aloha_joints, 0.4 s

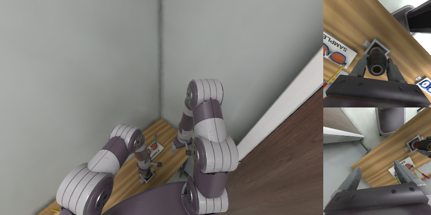R joints 15 21 26 124 0 8 -15, 322 -260 233, 0 0 -100, 0 100 0, 94. L joints -40 46 39 90 -4 5 98, 320 -27 91, 0 1 -100, -82 58 0, 54. Torso joints 887. Base. Camera 20 -29 947, 68 -23 -70, -33 -95 0
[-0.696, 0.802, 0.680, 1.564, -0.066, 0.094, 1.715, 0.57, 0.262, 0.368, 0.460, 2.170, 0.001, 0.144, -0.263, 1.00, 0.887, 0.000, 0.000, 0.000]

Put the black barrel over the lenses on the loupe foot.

[-0.694, 0.814, 0.677, 1.558, -0.053, 0.090, 1.701, 0.51, 0.262, 0.368, 0.460, 2.171, 0.004, 0.144, -0.266, 1.00, 0.887, 0.000, 0.000, 0.000]
